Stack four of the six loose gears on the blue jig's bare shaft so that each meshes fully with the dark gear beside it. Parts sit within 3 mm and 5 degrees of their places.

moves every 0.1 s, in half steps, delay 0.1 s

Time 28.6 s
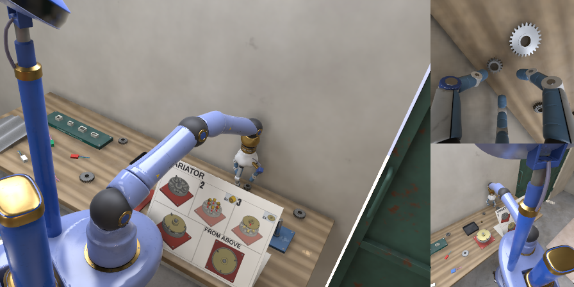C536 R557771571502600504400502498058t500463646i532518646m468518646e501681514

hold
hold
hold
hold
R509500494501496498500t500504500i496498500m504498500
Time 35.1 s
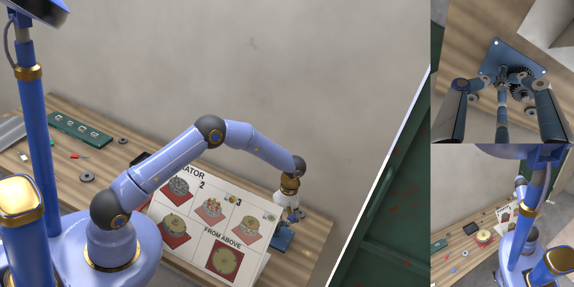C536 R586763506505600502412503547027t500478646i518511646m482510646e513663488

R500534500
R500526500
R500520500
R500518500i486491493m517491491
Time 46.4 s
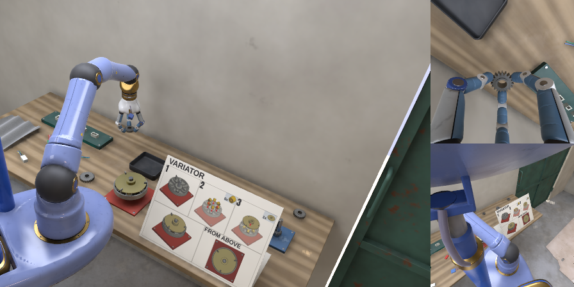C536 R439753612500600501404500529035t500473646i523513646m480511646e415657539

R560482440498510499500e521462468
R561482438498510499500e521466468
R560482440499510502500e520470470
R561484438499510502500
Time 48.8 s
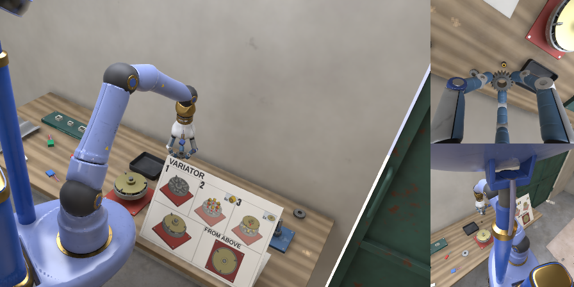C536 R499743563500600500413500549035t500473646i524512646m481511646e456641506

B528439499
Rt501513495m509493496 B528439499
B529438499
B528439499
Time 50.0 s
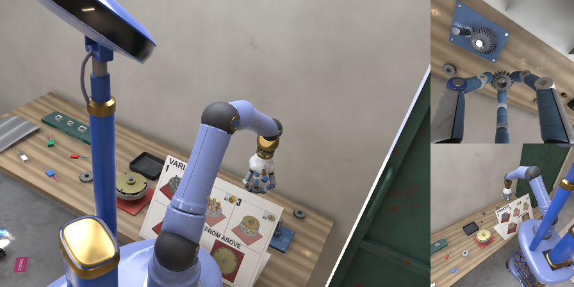C536 R566743526500600500413500550035t500473646i523512646m480511646e520641471

hold
hold
hold
hold
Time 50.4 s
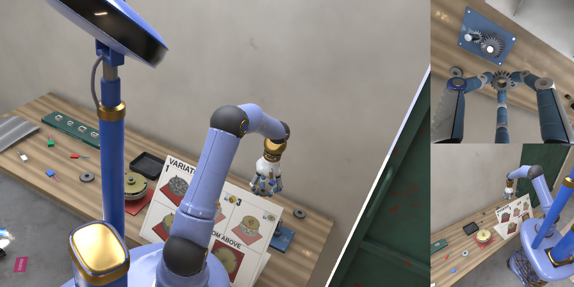C536 R568743525500600500413500550035t500473646i523513646m480511646e522641470

hold
hold
R507500490
R520500480
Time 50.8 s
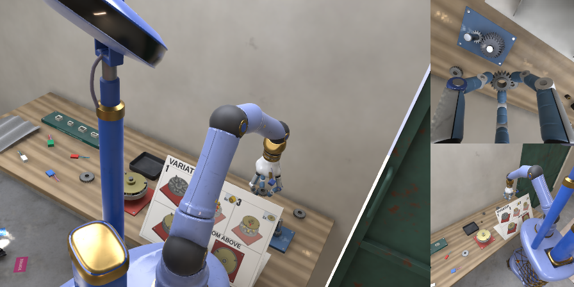C536 R568743525500600500413500550035t500473646i523513646m480511646e522641470

R533500465
R545502453
R555504443500498500500
R558508439
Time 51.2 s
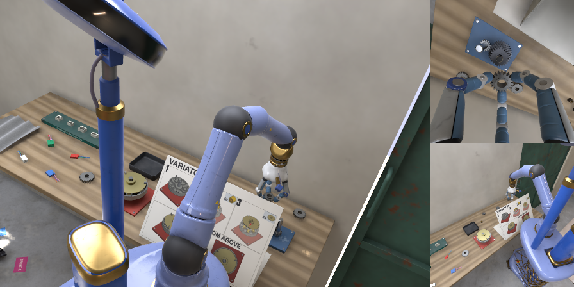C536 R577744516500600500413500550035t500473646i523513646m480511646e527640466

R548520449
R533534465
R519534482
R506526492500500497500t501513495m507494497
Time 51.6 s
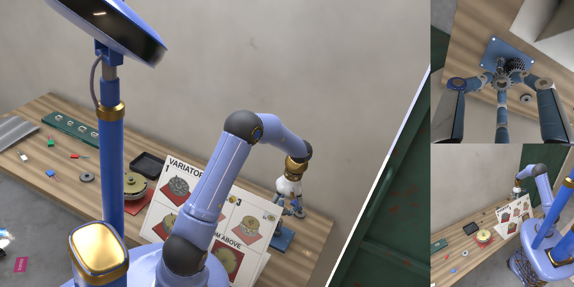C536 R586749507500600500413500549035t500473646i523513646m480511646e533642465

R500514497
hold
hold
R500498500
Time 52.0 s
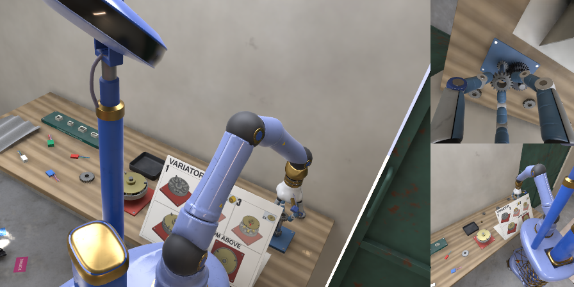C536 R586752506501600500413501549035t500473646i523513646m479510646e533642466

hold
hold
Rt501514495i486486493m508495497
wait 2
R499502502500508500500
R498504503501514498500e490502510
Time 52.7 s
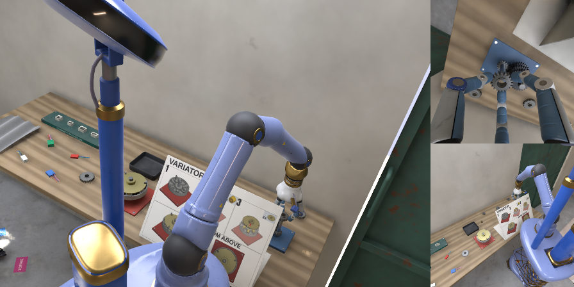C536 R586752506501600500414501551035t500473646i523513646m480511646e533642466

R498506503501510498500
R499506502
R500508500
R500508500
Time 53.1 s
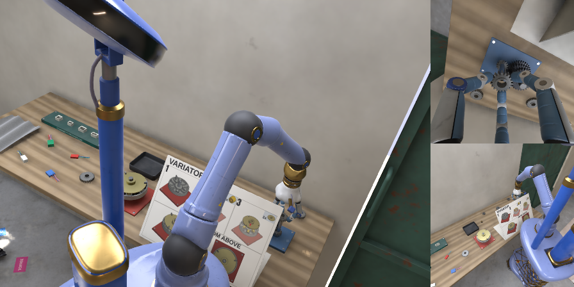C536 R586754507501600500416501555035t500473646i523513646m480511646e532643468

R500510500
R500512500
R500524500
R500536500t501514495i487486492m508496497
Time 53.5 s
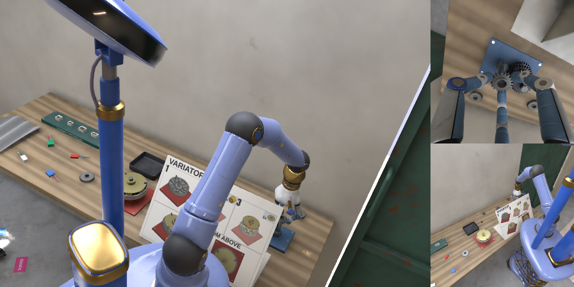C536 R586758507501600500416501555035t500473646i523513646m480511646e533644469

R500540500
R500538500
R500530500
R500522500
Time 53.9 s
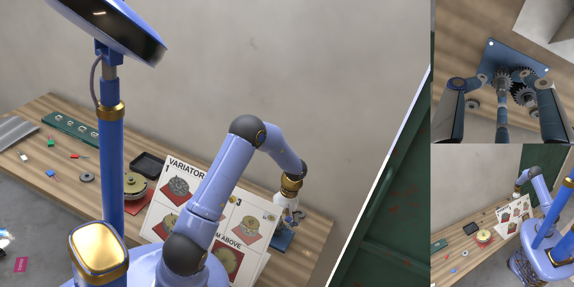C536 R586766507501600500416501555035t500473646i523512646m480511646e536648472

R500518500
R500514500
hold
Rt501514494m506495497
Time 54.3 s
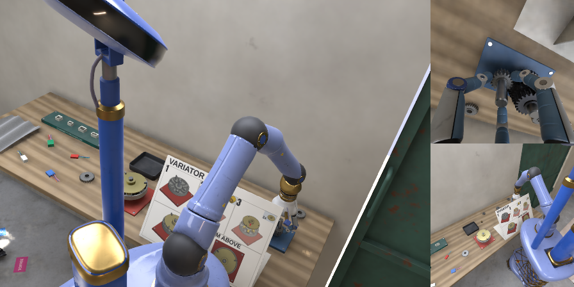C536 R586769507501600500416501555035t500472646i524511646m480511646e537650473

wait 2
Rt500507498i493493497m503497499
Rt500500501i500500501m500501500
Rt500499500i501500500m499501500
R500496500t500499500i501501500m499501500
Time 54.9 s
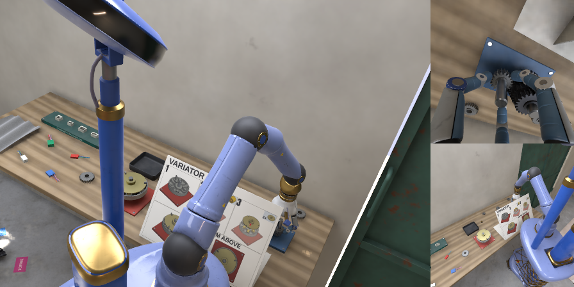C536 R586769507501600500416501555038t500471647i525512647m479512646e537650473

R500484500t500499499i501501499m498501500
R500466500t500498500i502502500m498501500
R498442499t500492500i507505500m490506500
R500422500t500487500i511508500m486509500
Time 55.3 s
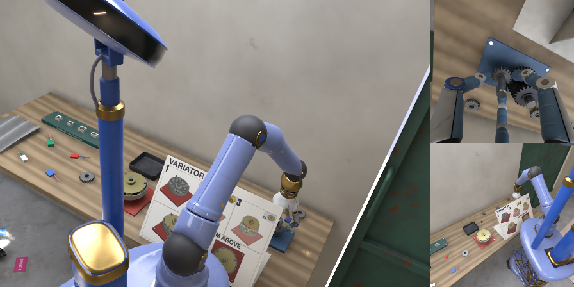C536 R586761507502600500416501555045t500467647i528514647m476513647e534646470

R510416510500494500500t500487500i511508500m485509500e477476480
R522424524500486500500t500492500
R543462547499472502500t500497500i504503500
R563502567499460502500
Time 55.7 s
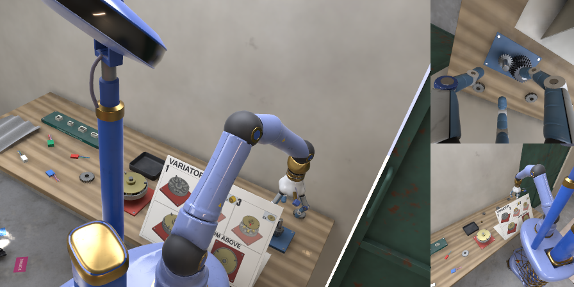C536 R591747512502600501411501545072t500455647i538521647m462522647e534644468

R570526577499456502500
R568532576500456500500
R563540569500458500500
R559552564502462501500
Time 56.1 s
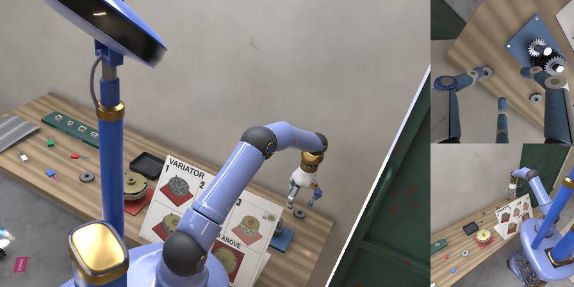C536 R605753528500600499401500514073t500455647i539522647m461522647e548664477

R547564550503472500500
R531570533504480498500
R516558519
R507540508501496498500
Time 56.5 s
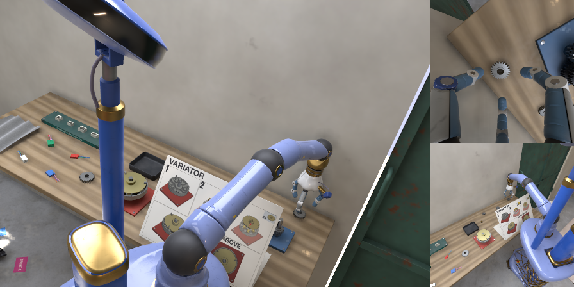C536 R613766536500600500400500498073t500455647i539522647m461522647e556683481

R502522501
hold
hold
hold
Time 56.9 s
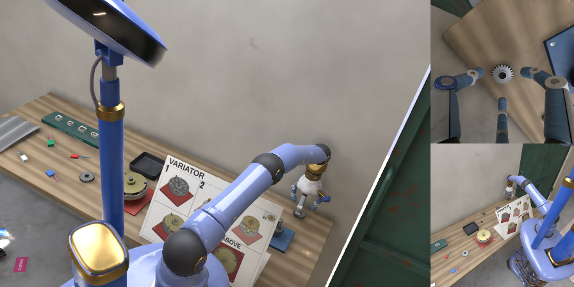C536 R613769536500600500400500497073t500455647i539522647m461522647e556684482

hold
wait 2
R499512502500494500500t500505500i496498500m504498500
R499526502500488500500
R500532500500484500500t500505500i496498500m504498500
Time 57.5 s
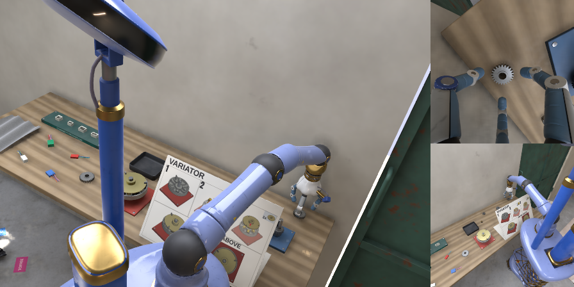C536 R613772537500600500400500493068t500459647i537521647m464521647e557686482

R500530500500484500500t500505500i496498500m504497500
R500524500500490500500t500505500i496498500m504497500
R498518499500494500500t500505500i495498500m504497500
R500510500t500505500i496498500m504498500
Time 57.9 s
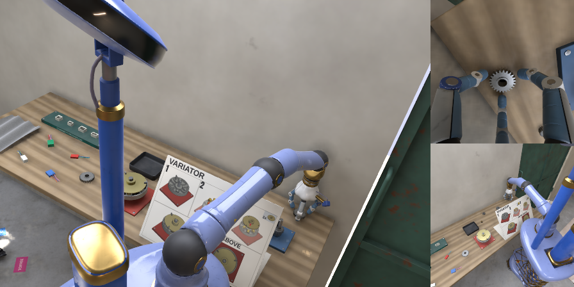C536 R613778537500600500401500484057t500464647i532519647m468518647e558689482

R500502500t500505500i496497500m504498500
Rt500505500i496497500m504498500
Rt500505500i496497500m504498500
Rt500499500i495498500m504498500
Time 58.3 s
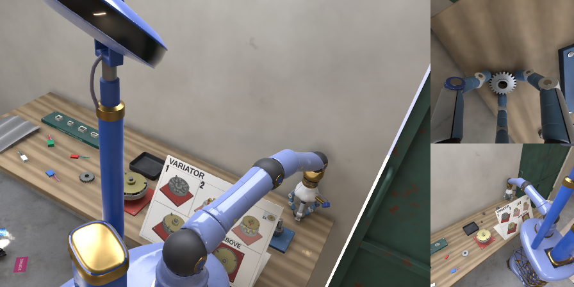C536 R613778537500600500401500484047t500470647i528516647m473516647e558689482

Rt500499500i500500499m504498500
Rt500505499i496497499m504498499
Rt500511497i489494496m510494496
Rt500515495i482490493m516491493
Rt500514495i481489493m517491493
Ri482489492
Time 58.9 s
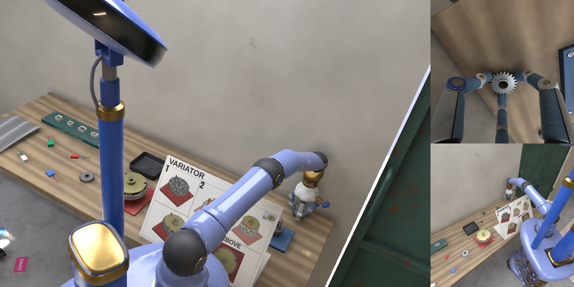C536 R613778537500600500401500484043t500472646i527516647m475514646e558689482

Ri483489493m516493494
hold
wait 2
R501498498
hold
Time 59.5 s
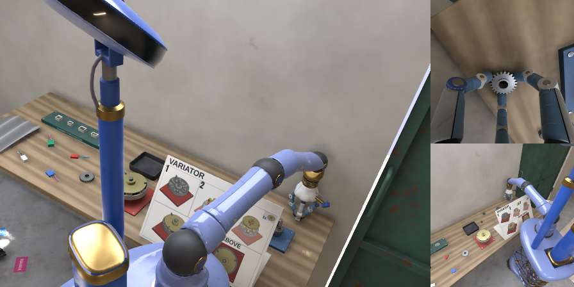C536 R613778537500600500401500484043t500472646i527516647m475514646e558689482

hold
R500498500m516494494
hold
R500490500
R500474500
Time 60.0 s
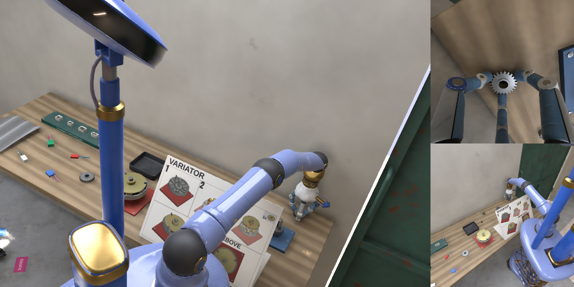C536 R613778537500600500401500484043t500472646i527516647m475514646e558689482

R497450498500502500500e488466499
R492428491500506500500e482446497
R483414480500514500500e474422488
R470414463499524502500i482489492m516495494
